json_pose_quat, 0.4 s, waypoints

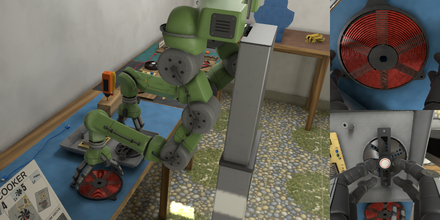R 359 -71 95, -1 0 -100, -100 2 1, 30, tips 18 -23 146, 18 23 146, -18 23 146, -18 -23 146. L 372 187 30, 0 1 -100, 61 79 0, 126, tips 18 88 138, 18 -88 138, -18 -88 138, -18 88 138. Base. Camera -193 1188 925, 27 -85 -46, -94 -33 6
{"right": {"position": [0.359, -0.071, 0.095], "rotation": [0.003, 0.702, -0.712, -0.006], "gripper": 0.030, "thumb": [0.018, -0.023, 0.146], "index": [0.018, 0.023, 0.146], "middle": [-0.018, 0.023, 0.146], "ring": [-0.018, -0.023, 0.146]}, "left": {"position": [0.372, 0.187, 0.030], "rotation": [0.002, -0.322, -0.947, -0.002], "gripper": 0.126, "thumb": [0.018, 0.088, 0.138], "index": [0.018, -0.088, 0.138], "middle": [-0.018, -0.088, 0.138], "ring": [-0.018, 0.088, 0.138]}, "base": [0.000, 0.000, 0.000]}

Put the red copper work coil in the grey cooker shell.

{"left": {"position": [0.369, 0.185, 0.003], "rotation": [0.000, -0.319, -0.948, -0.002], "index": [0.018, -0.088, 0.137], "middle": [-0.018, -0.088, 0.137], "ring": [-0.018, 0.088, 0.137]}}
